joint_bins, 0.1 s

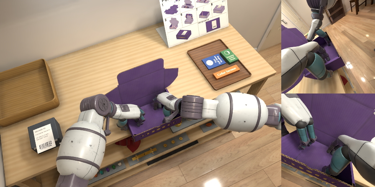R joints 64 28 -67 98 21 -67 68, 730 28 825, 3 19 -98, 100 2 4, 60, tips 21 18 153, 30 98 155, 6 99 154. L joints 68 40 -56 81 92 -71 -62, 722 176 846, -1 0 -100, -3 100 0, 40, tips 21 -28 153, 30 -88 154, 6 -89 155. Torso joints 514. Base. Camera 272 272 1808, 51 -17 -84, -39 -92 -5

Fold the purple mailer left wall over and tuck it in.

128 128 128 128 128 128 128 133 128 128 128 128 128 128 128 128 128 128 128 128 128 128 128 128 85 128 128 128 128 128 128 128 128 128 128 128 128 128
